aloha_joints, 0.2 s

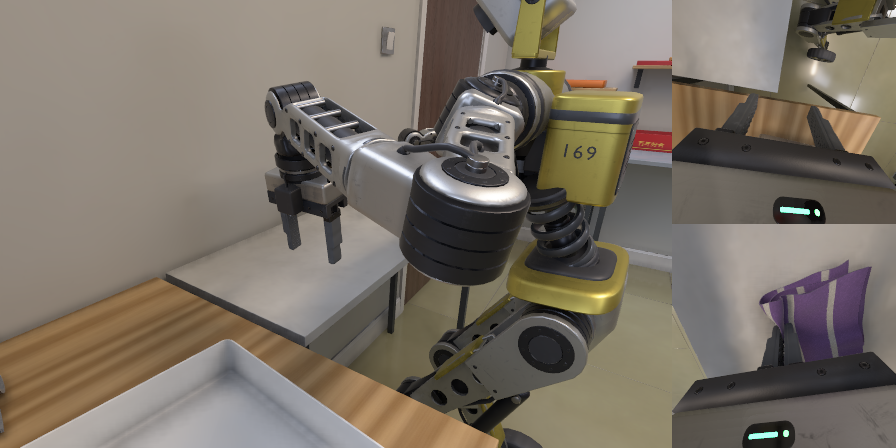R joints 50 58 -66 110 -113 87 -60, 396 -261 15, 1 0 -100, 95 32 1, 4. L joints 114 114 -104 137 -82 98 -65, 222 370 158, 0 -17 -98, -100 1 -1, 70. Torso joints 336. Base. Camera -150 805 413, 57 -74 -35, -79 -61 1
[1.992, 1.993, -1.822, 2.392, -1.428, 1.710, -1.130, 0.63, 0.878, 1.004, -1.146, 1.922, -1.972, 1.523, -1.048, 0.03, 0.336, 0.000, 0.000, 0.000]

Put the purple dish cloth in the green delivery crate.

[1.992, 1.991, -1.821, 2.392, -1.427, 1.711, -1.128, 0.63, 0.873, 1.003, -1.150, 1.912, -1.971, 1.519, -1.053, 0.02, 0.336, 0.000, 0.000, 0.000]
